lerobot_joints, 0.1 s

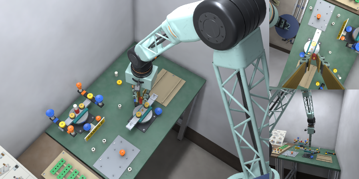R joints 12 28 121 -1 31 65, 648 -135 169, 1 -1 -100, 97 25 1, 20. Torso joints 151. Base. Camera 240 432 1312, 34 -43 -84, -80 -60 -1
{"j1.pos": 12.0, "j2.pos": 27.7, "j3.pos": 120.5, "j4.pos": -1.3, "j5.pos": 30.9, "j6.pos": 65.0, "grip.pos": 11, "t1.pos": 150.5, "forward.pos": 0.0, "left.pos": 0.0, "turn_left.pos": 0.0}

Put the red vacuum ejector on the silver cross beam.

{"j1.pos": 11.1, "j2.pos": 28.3, "j3.pos": 123.2, "j4.pos": 0.1, "j5.pos": 28.8, "j6.pos": 63.6, "grip.pos": 6, "t1.pos": 150.5, "forward.pos": 0.0, "left.pos": 0.1, "turn_left.pos": 0.0}
